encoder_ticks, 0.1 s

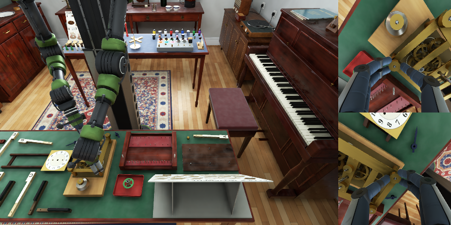R joints -26 -14 100 9 -47 165, 391 -53 906, -1 0 -100, -80 -60 1, 16, tips 0 -18 145, 12 15 146, -12 16 146. L joints -11 36 33 30 -96 46, 582 68 905, 1 0 -100, -77 -64 -1, 17, tips 0 20 145, 12 -14 146, -12 -15 146. Torso joints 817. Base. Camera 980 401 1655, -71 0 -71, 1 100 -1
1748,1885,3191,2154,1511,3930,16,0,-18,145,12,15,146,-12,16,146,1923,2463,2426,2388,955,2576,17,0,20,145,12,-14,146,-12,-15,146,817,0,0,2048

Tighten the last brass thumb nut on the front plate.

1772,1889,3189,2264,1476,3741,2,0,-17,145,12,15,146,-12,16,146,1932,2420,2502,2438,982,2689,15,0,20,145,12,-14,146,-12,-15,146,817,0,0,2048
